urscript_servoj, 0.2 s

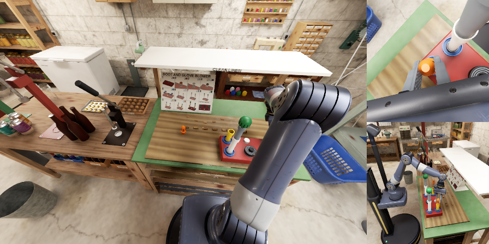R joints 22 40 71 -31 75 108, 483 -291 186, -25 -43 -87, -87 50 0, 25. Torso joints 517. Base. Camera 21 161 703, 68 8 -73, 11 -99 0
servoj([0.3869, 0.7018, 1.2393, -0.5358, 1.3143, 1.8774])
rq_move(198)
set_torso([0.517])
set_base([0.000, 0.000, 0.0000])

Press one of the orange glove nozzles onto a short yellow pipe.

servoj([0.3887, 0.6987, 1.2386, -0.5272, 1.3145, 1.8722])
rq_move(255)
set_base([0.000, 0.000, 0.0001])
